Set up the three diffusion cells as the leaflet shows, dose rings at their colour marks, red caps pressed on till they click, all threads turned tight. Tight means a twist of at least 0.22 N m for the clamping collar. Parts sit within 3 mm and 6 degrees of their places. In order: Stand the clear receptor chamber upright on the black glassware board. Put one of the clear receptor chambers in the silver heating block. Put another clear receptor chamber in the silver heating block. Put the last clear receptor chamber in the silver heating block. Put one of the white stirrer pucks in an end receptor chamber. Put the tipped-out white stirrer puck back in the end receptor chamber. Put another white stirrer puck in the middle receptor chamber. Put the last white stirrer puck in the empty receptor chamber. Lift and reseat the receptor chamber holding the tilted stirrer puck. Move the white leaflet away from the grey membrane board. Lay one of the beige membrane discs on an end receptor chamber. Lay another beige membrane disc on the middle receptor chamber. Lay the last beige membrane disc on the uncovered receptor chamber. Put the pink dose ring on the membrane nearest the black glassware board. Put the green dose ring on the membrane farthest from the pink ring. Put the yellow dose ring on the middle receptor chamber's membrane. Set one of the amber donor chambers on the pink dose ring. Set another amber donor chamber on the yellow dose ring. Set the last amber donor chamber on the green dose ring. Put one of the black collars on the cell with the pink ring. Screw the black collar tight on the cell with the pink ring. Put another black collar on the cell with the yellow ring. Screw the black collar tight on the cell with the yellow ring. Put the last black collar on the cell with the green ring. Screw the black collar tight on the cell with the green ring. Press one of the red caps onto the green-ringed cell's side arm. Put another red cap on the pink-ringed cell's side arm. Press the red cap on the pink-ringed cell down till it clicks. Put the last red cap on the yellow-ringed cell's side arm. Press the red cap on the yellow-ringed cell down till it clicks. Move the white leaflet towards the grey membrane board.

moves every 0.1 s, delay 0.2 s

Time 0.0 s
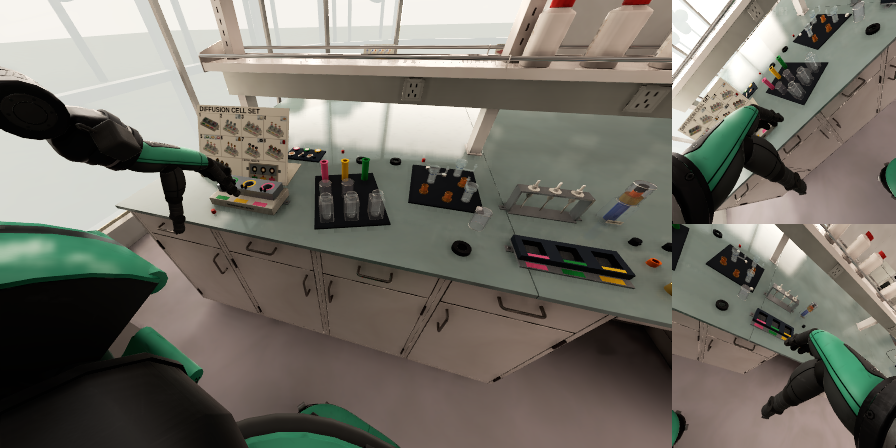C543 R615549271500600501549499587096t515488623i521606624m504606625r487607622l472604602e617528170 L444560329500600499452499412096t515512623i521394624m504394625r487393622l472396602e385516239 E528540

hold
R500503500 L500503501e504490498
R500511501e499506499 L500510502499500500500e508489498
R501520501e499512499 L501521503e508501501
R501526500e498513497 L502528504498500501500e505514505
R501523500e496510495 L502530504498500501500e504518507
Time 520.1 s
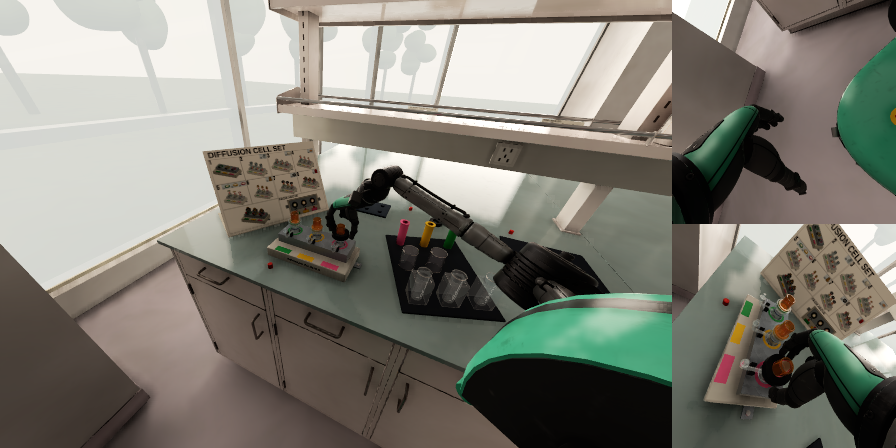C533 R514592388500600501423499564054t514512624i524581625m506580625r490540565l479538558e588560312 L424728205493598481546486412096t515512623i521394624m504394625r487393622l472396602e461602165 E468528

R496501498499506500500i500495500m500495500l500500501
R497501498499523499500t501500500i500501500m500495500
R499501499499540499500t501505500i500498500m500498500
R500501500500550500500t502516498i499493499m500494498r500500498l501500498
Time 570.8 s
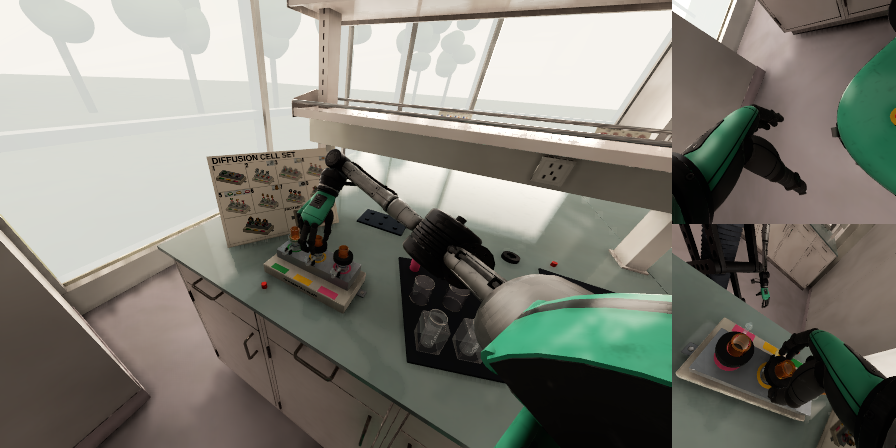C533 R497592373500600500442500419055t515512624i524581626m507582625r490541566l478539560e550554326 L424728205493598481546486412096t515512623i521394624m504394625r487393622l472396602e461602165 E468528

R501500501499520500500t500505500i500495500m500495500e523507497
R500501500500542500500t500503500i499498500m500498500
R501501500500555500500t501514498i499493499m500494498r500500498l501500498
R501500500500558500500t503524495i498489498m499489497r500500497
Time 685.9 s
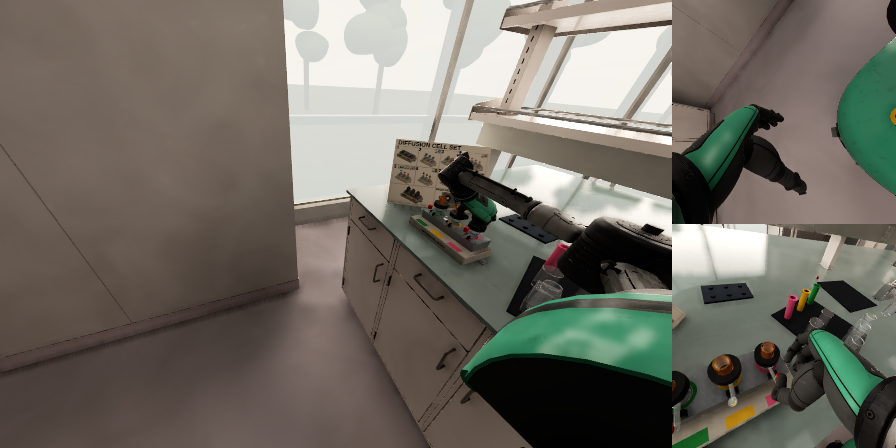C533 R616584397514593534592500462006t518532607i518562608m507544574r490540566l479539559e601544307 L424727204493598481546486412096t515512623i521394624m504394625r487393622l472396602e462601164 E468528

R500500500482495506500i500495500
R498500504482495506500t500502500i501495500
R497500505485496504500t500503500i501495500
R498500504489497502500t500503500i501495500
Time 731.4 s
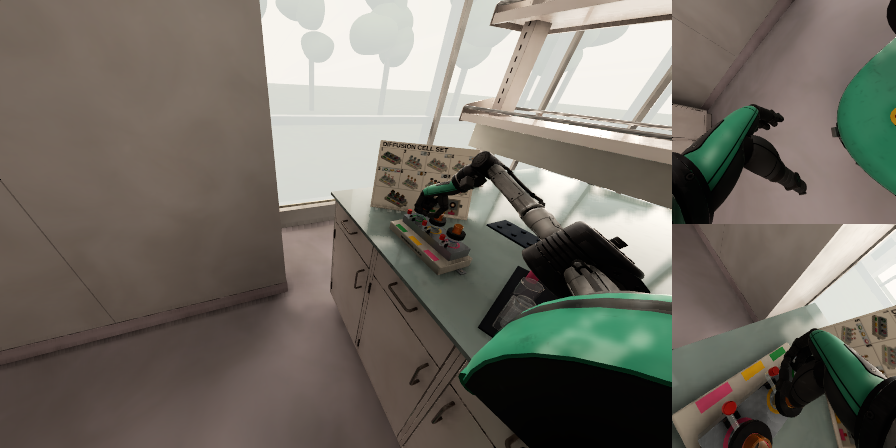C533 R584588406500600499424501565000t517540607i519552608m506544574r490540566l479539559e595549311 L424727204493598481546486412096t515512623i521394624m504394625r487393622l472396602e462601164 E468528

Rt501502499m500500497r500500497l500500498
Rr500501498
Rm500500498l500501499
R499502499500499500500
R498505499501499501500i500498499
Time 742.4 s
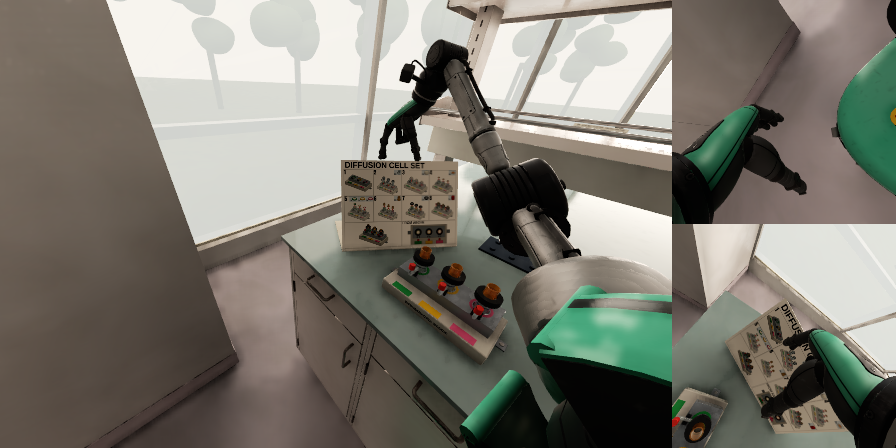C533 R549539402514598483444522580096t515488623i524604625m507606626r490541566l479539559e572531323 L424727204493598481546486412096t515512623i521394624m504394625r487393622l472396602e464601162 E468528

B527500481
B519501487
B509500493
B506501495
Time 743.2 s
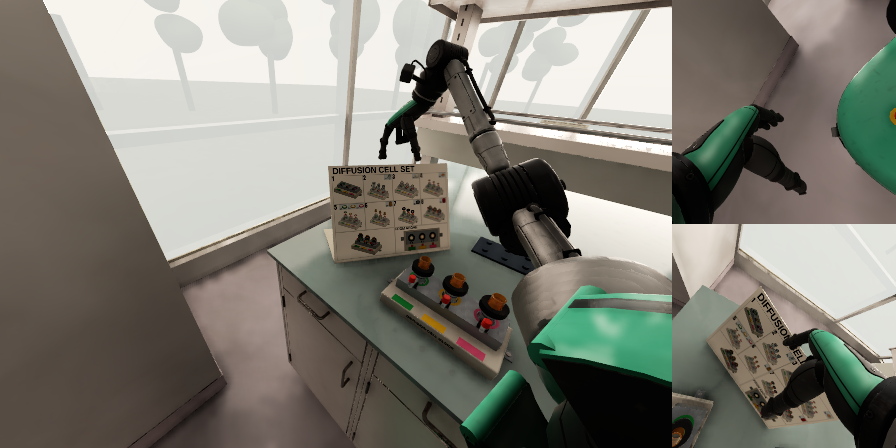C533 R549538402513598483444521580096t515488623i524604625m507606626r490541566l479539559e571532326 L424727205492598481546486412096t515512623i521394624m504394625r487393622l472396602e461601165 E468528

B538509464
B541509460
B542509460
B541509461
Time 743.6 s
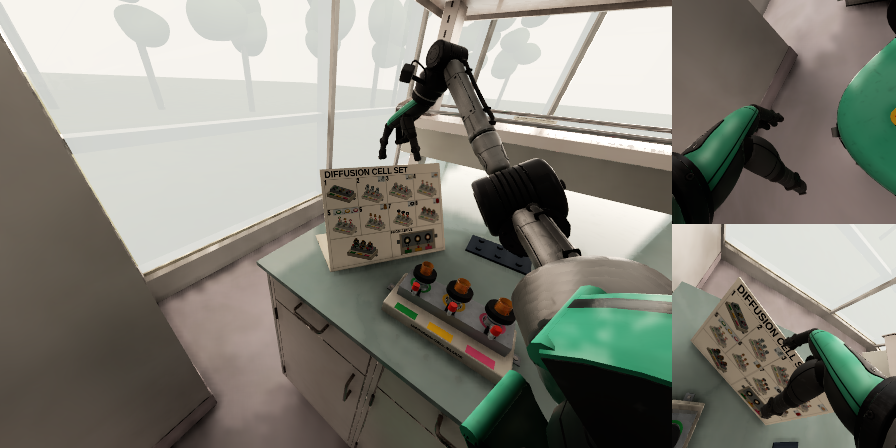C533 R549539402514598483444522580096t515488623i524604625m507606626r490541566l479539559e572531325 L424727204493598481546486412096t515512623i521394624m504394625r487393622l472396602e462601164 E468528

B537509465
B532507470
B524506477
B515504485
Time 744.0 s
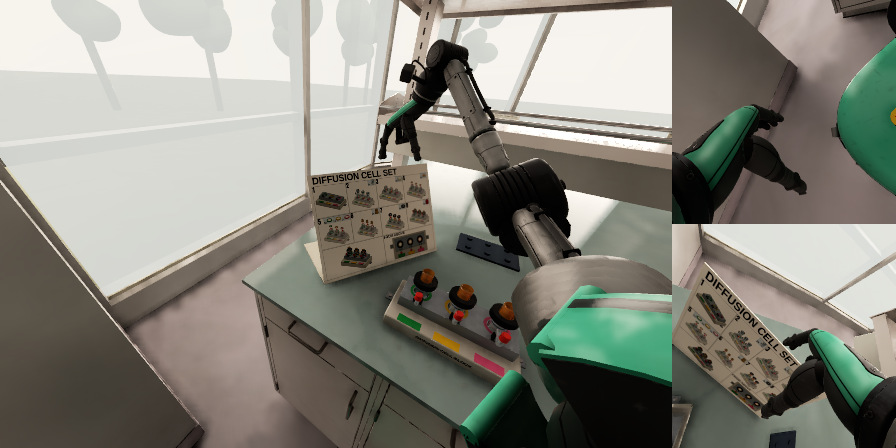C533 R549539402514597482444522580096t515488623i524604625m507606626r490541566l479539559e572531324 L425727204493598480546486412096t515512623i521394624m504394625r487393622l472396602e462601163 E468528

B507502493
B507503492
B514508483
B523514471
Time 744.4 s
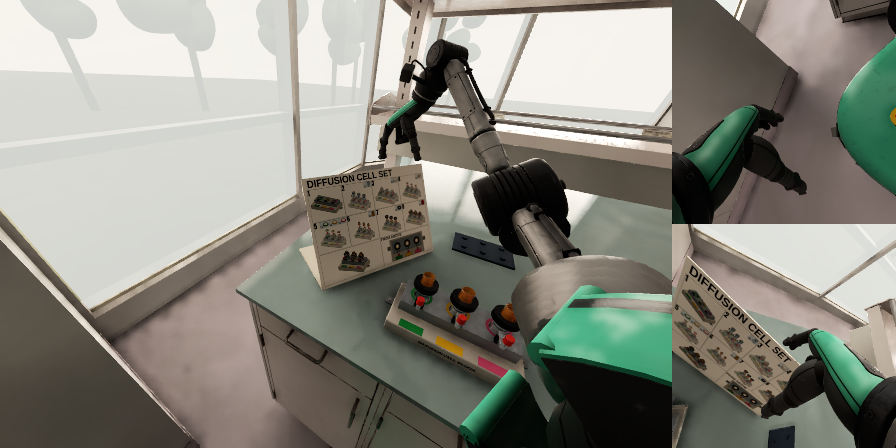C533 R549539402514598483444522580096t515488623i524604625m507606626r490541566l479539559e572531324 L424727204493598480546486412096t515512623i521394624m504394625r487393622l472396602e462601164 E468528

B531518462
B537521454
B541523449
B542523447
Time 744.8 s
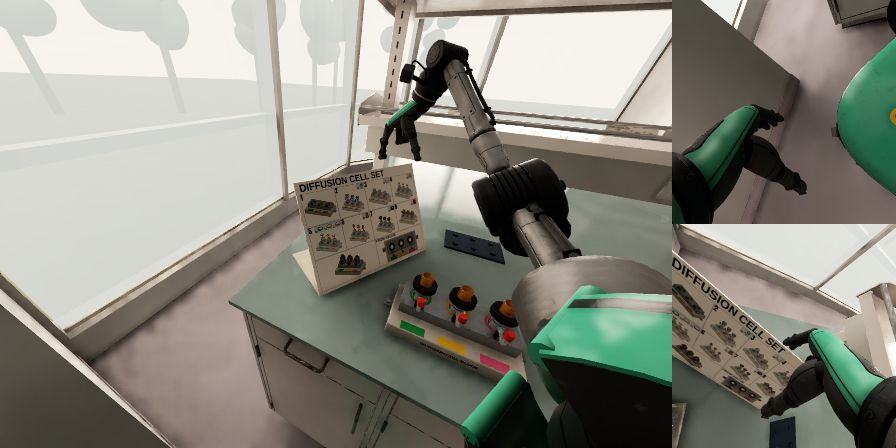C533 R549539402514598483444522580096t515488623i524604625m507606626r490541566l479539559e572532325 L424727204493598481546486412096t515512623i521394624m504394625r487393622l472396602e462601164 E468528

B540522449
B536520455
B530517463
B522513472
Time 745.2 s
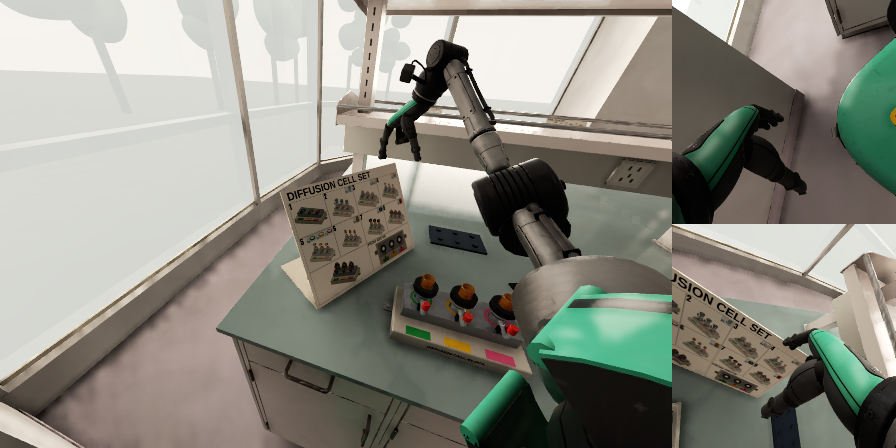C533 R549539402514598483444522580096t515488623i524604625m507606626r490541566l479539559e572531324 L425727204493598480546486412096t515512623i521394624m504394625r487393622l472396602e462601164 E468528

B512507484
hold
hold
hold
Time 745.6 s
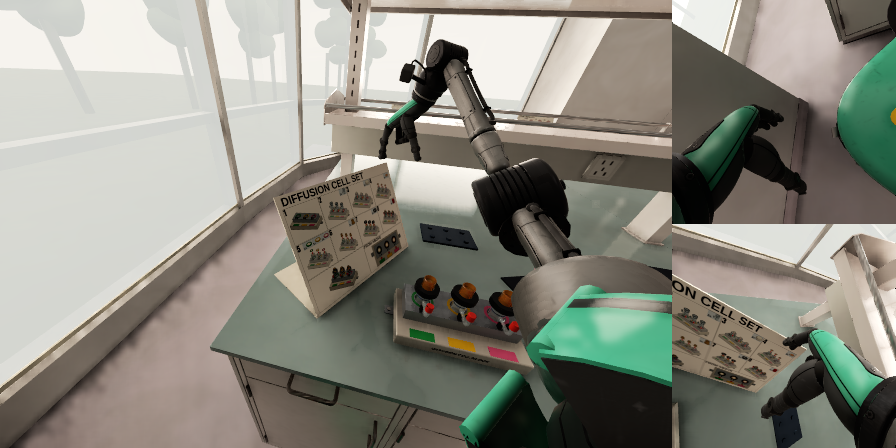C533 R549539402514597483444522580096t515488623i524604625m507606626r490541566l479539559e572531324 L425727204493598480546486412096t515512623i521394624m504394625r487393622l472396602e462601164 E468528

hold
hold
hold
hold
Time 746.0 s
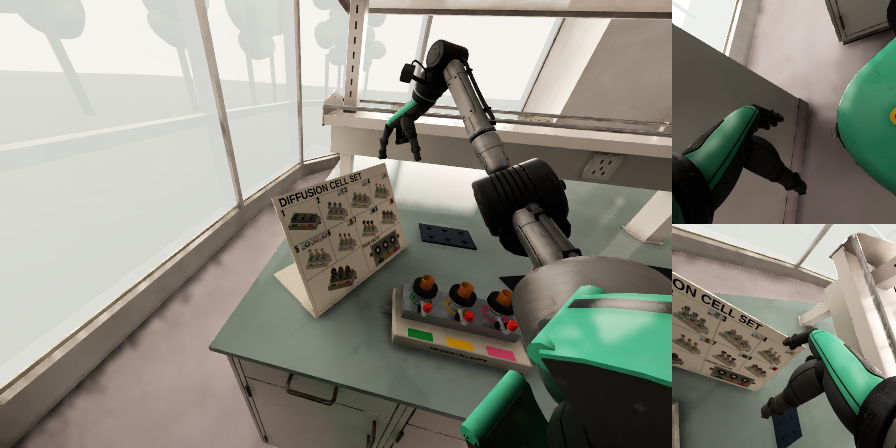C533 R549539402514598483444522580096t515488623i524604625m507606626r490541566l479539559e572531324 L424727204493598481546486412096t515512623i521394624m504394625r487393622l472396602e462601164 E468528

hold
hold
hold
hold
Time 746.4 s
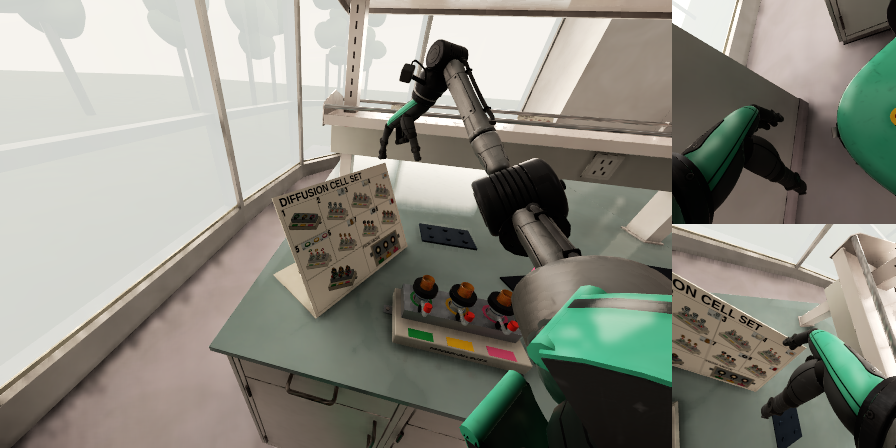C533 R549539402514598483444522580096t515488623i524604625m507606626r490541566l479539559e571531325 L424727204493598481546486412096t515512623i521394624m504394625r487393622l472396602e462601164 E468528

hold
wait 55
Rt500509502i500495501m500496500
Rt500515502i500490501m500490500
Rt500515501i500490500m500489500
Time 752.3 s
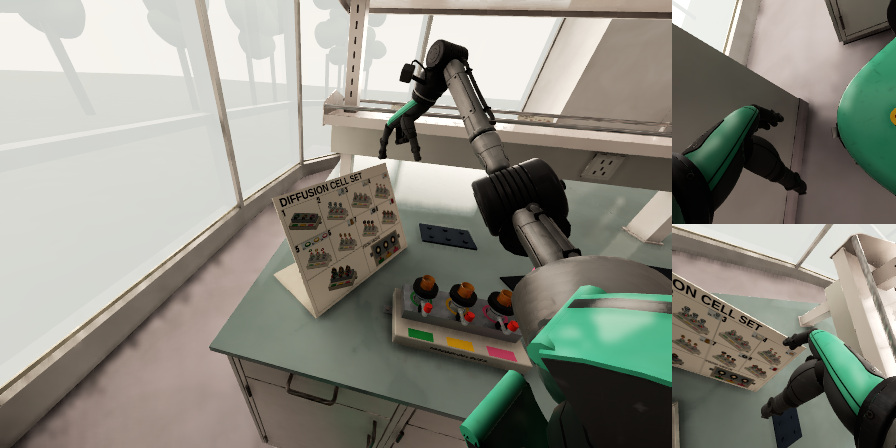C533 R549539402514598483444522580096t515488623i524604625m507606626r490541566l479539559e572531325 L424727204493598481546486412096t515512623i521394624m504394625r487393622l472396602e462601164 E468528

Rt500510500i500494499m500489500
Rt499509499i500493499m500489500
Rt499510500i500490500m500488500
Rt500505500i500489500m500489500
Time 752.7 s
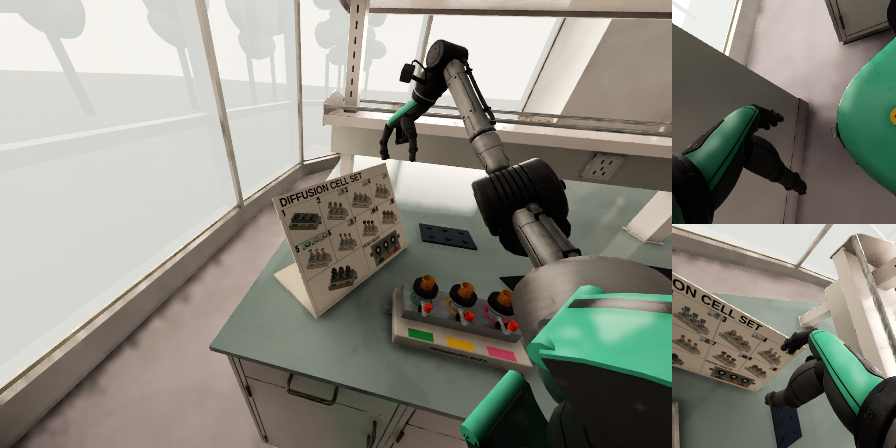C533 R549539402514598483444522580073t516505625i524592626m507594626r490541566l479539559e572531325 L424727204493598481546486412096t515512623i521394624m504394625r487393622l472396602e462601164 E468528

Rt500504500i500496500m500495500
Rt500498500m500499500
Rt500504499i500499499m500498499
Rt500499500i500499500m500498500
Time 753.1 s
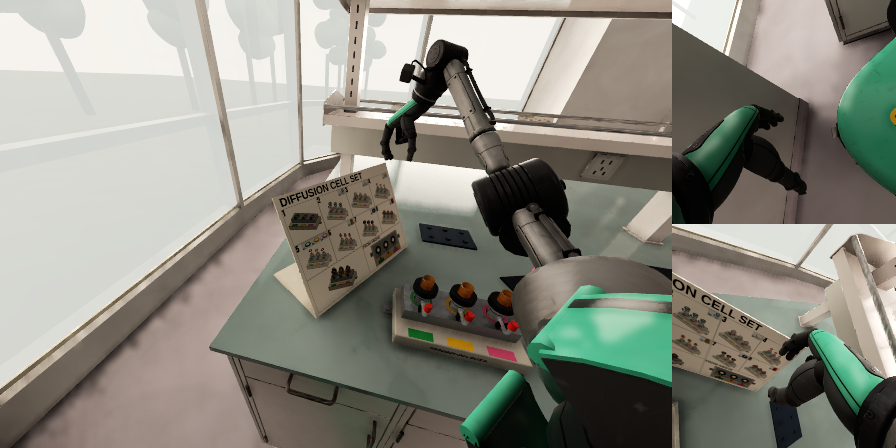C533 R549539402514598483444522580051t515514624i524581625m507579625r490541566l479539559e572531325 L424727204493598481546486412096t515512623i521394624m504394625r487393622l472396602e462601164 E468528

Rt500502500i500498500m500498500
R498498499t500499500m499500500
R492494497498499498500t500501500m500501500
R483491493497497497500
R473494490497497497500
R467499488497497497500
R464502488496498497500
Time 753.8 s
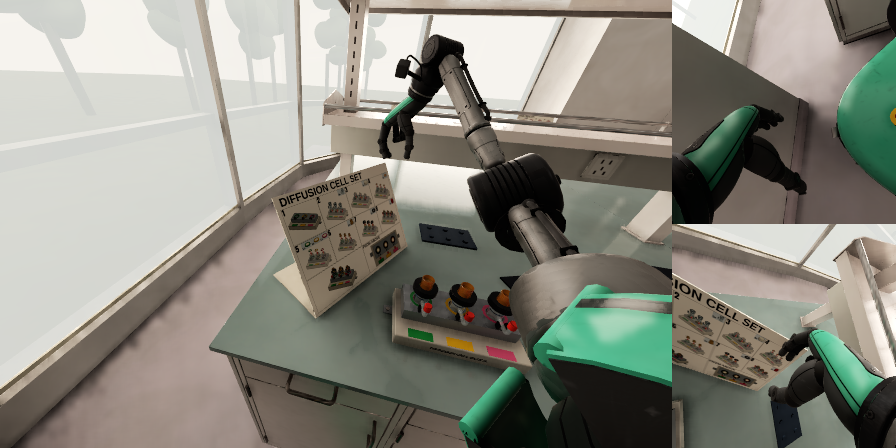C533 R546537401516597481443525578050t515514624i524580625m506580625r490541566l479539559e569530325 L424727204493598481546486412096t515512623i521394624m504394625r487393622l472396602e462601164 E468528

R464503489496498497500m500499500
R464503491497497497500
R463502492497497497500
R462501494496497496500
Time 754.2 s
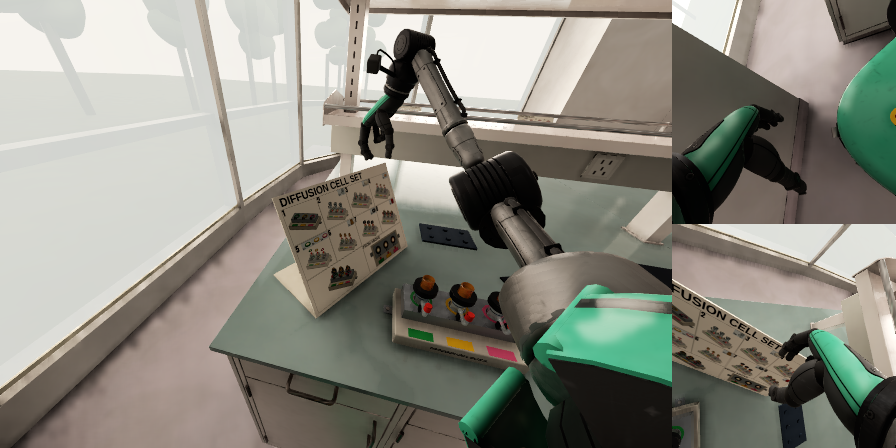C533 R530538396522595476441532574050t515514624i524580625m506580625r490541566l479539559e560530327 L424727204493598481546486412096t515512623i521394624m504394625r487393622l472396602e462601164 E468528

R465502496496497496500
R473504498497497496500
R482505500498497497500
R491504500498498498500
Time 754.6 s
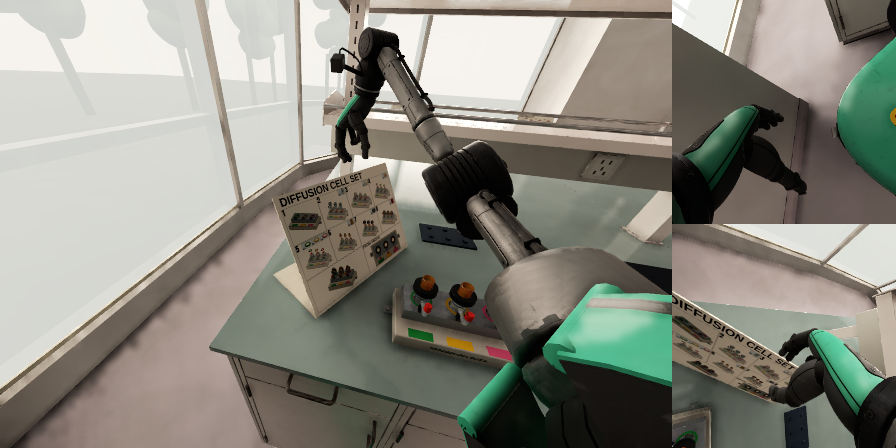C533 R516538393528592472440539570050t515514624i524580625m506579625r490541566l479539559e548526327 L424727204493598481546486412096t515512623i521394624m504394625r487393622l472396602e462601164 E468528

R496503500
hold
hold
hold
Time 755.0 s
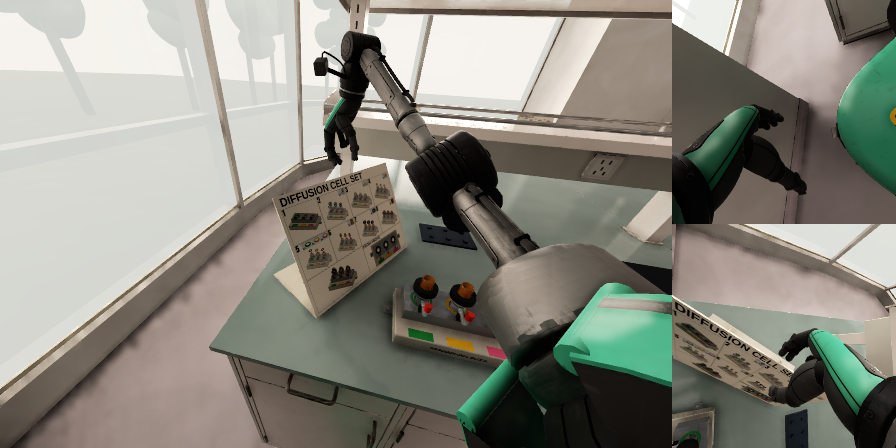C533 R512540393531591471439542567050t515514624i524580625m506579625r490541566l479539559e545525327 L424727204493598481546486412096t515512623i521394624m504394625r487393622l472396602e462601164 E468528

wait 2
R500510500
R499521500
R499529500500501500500
R500529500
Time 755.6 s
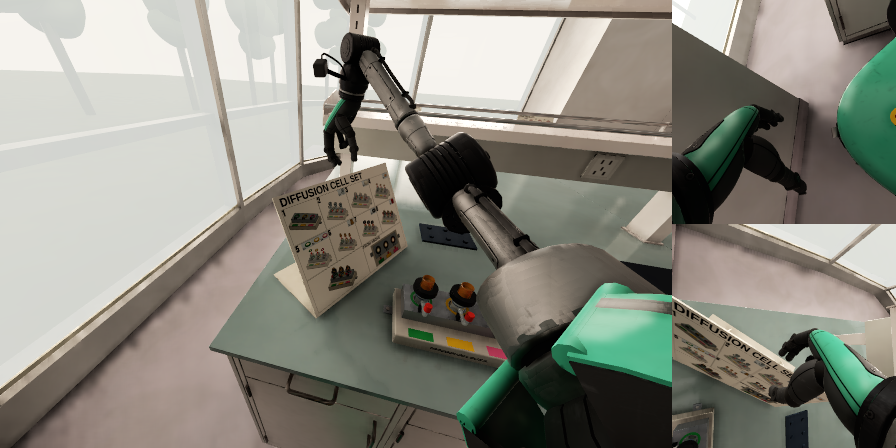C533 R512543393531591471439542567050t515514624i524580625m506579625r490541566l479539559e547529328 L424727204493598481546486412096t515512623i521394624m504394625r487393622l472396602e462601164 E468528

R500526500
R500520500
R500512500
R500507500
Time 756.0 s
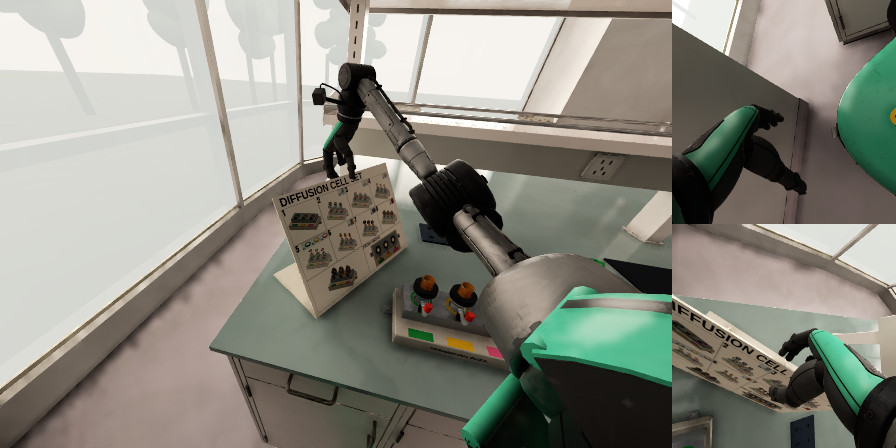C533 R512553393531591471440542568050t515514624i524580625m506579625r490541566l479539559e550535328 L424727204493598481546486412096t515512623i521394624m504394625r487393622l472396602e462601164 E468528

hold
R500501499
hold
hold
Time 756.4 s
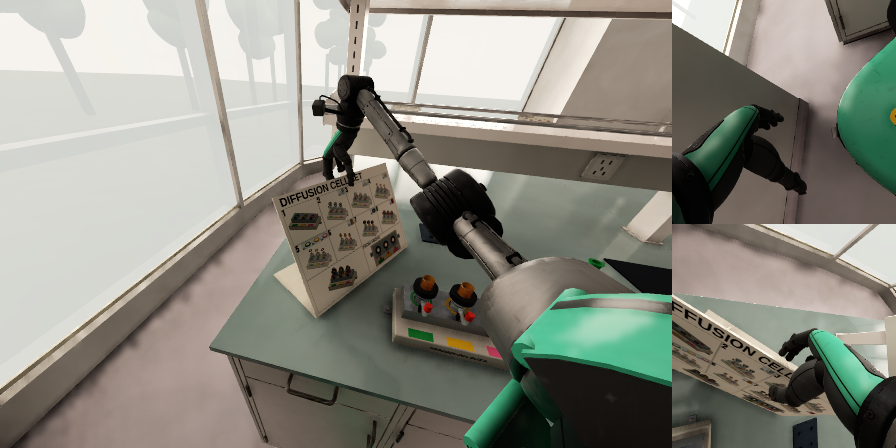C533 R512557394531591471440542568050t515514624i524580625m506579625r490541566l479539559e551538328 L424727204493598481546486412096t515512623i521394624m504394625r487393622l472396602e462601164 E468528

Rt500503500i500497500m500497500
Rt500505500i500495500m500495500
Ri500495500m500495500
Rt500504500i500495500m500495500
Rt500504500i500495500m500495500
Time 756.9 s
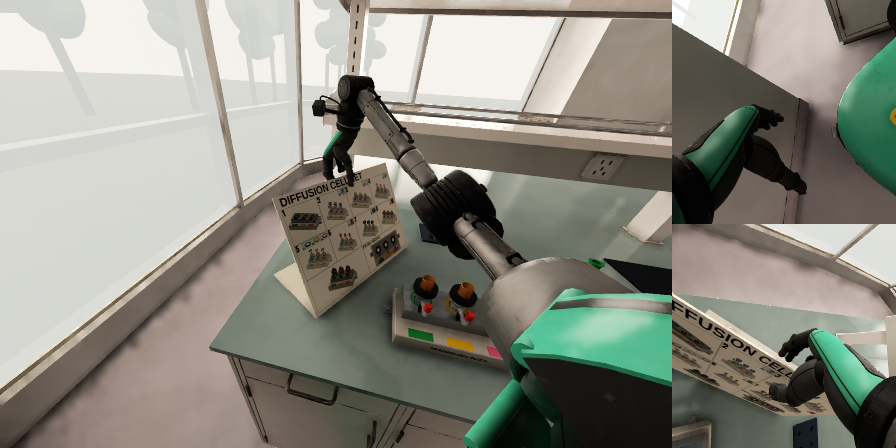C533 R512557393531591471440542568043t515518624i524576625m506575625r490541566l479539559e551538328 L424727204493598481546486412096t515512623i521394624m504394625r487393622l472396602e462601164 E468528

Rt500504500i500495500m500495500
Rt500504500i500495500m500495500
Rt500504500i500495500m500495500
Rt500505500i500495500m500495500
